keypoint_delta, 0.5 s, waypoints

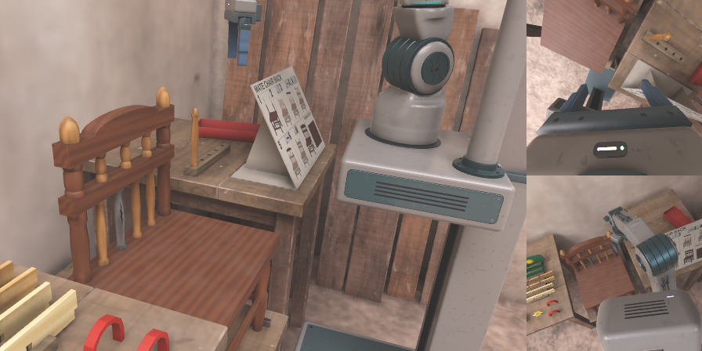R -49 126 1002, -1 100 0, -26 -1 97, 99. Base. Camera 1255, 3 38 93, 100 -8 0

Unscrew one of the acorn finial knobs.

R384533504466499536536500463 B500500500
